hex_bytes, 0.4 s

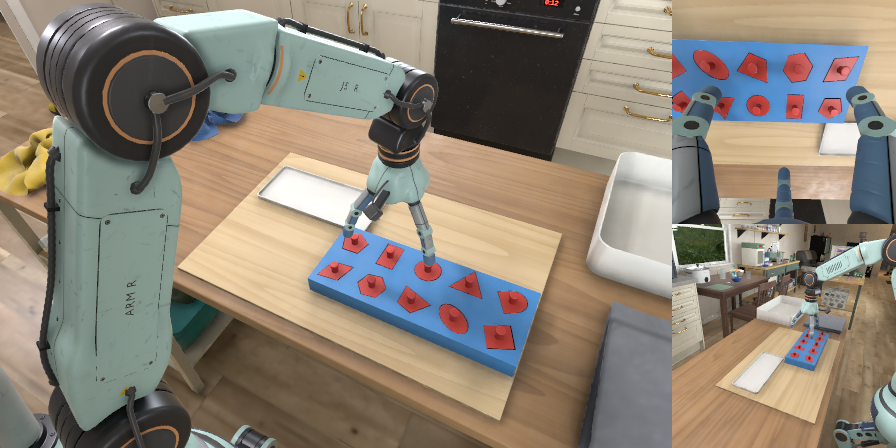R 55 571 543, 0 100 0, -52 0 85, 142, tips 0 -82 146, 71 41 147, -71 41 147. Base. Camera 1526, -6 71 70, 100 8 0

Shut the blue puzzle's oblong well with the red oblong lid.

8965B24D0800800800000800800800800800800800800800800800800
